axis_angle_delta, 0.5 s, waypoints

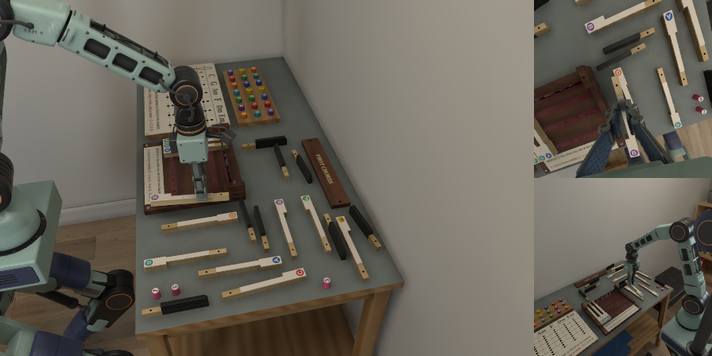R 463 23 106, 1 -1 -100, -12 -99 1, 11. Base. Camera 458 -790 839, 15 74 -66, 98 -21 -1

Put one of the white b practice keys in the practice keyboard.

position: 2.9 19.9 0.0; rotation: 0.08 0.01 1.00 5.8; gripper: 0.0
base: 0.0 0.0 0.0
